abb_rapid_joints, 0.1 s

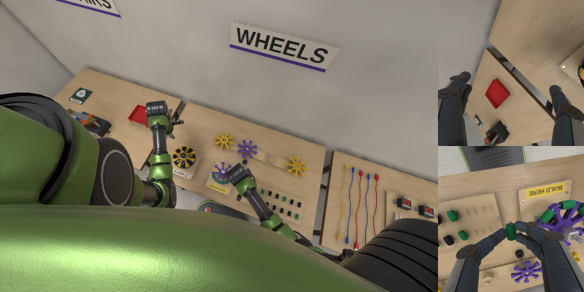R joints -47 -12 96 -21 -108 -34, 291 -49 112, 10 12 -99, 17 98 14, 11, tips 0 -15 145, 12 14 146, -12 13 147. L joints 24 0 101 0 -106 0, 489 404 216, 51 23 -83, -75 -34 -56, 126, tips 0 75 145, 12 -74 147, -12 -74 147. Torso joints 831. Base. Camera 89 17 1033, 39 11 -91, 27 -96 0
T_ROB_R: MoveAbsJ [-46.8,-12.5,96.1,-20.9,-108.2,-33.8], vmax, fine, tool0;
T_ROB_R: g_MoveTo 11.4;
T_ROB_R: Set_thumb [0.0,-14.7,145.1];
T_ROB_R: Set_index [11.5,14.3,146.4];
T_ROB_R: Set_middle [-11.5,13.4,146.6];
T_ROB_L: MoveAbsJ [24.2,-0.3,100.5,0.0,-106.1,0.1], vmax, fine, tool0;
T_ROB_L: g_MoveTo 126.1;
T_ROB_L: Set_thumb [0.0,75.2,145.4];
T_ROB_L: Set_index [11.5,-74.1,146.5];
T_ROB_L: Set_middle [-11.5,-74.1,146.5];
Set_torso [830.9];
Set_base [0.0,0.0,0.0];

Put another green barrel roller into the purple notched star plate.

T_ROB_R: MoveAbsJ [-50.7,-9.3,99.8,-18.3,-109.1,-29.9], vmax, fine, tool0;
T_ROB_R: g_MoveTo 0.0;
T_ROB_R: Set_thumb [0.0,-6.6,141.8];
T_ROB_R: Set_index [11.5,8.9,144.2];
T_ROB_R: Set_middle [-11.5,6.9,144.0];
T_ROB_L: MoveAbsJ [24.2,-0.3,100.6,0.0,-106.1,0.1], vmax, fine, tool0;
Set_base [-0.3,0.1,0.0];
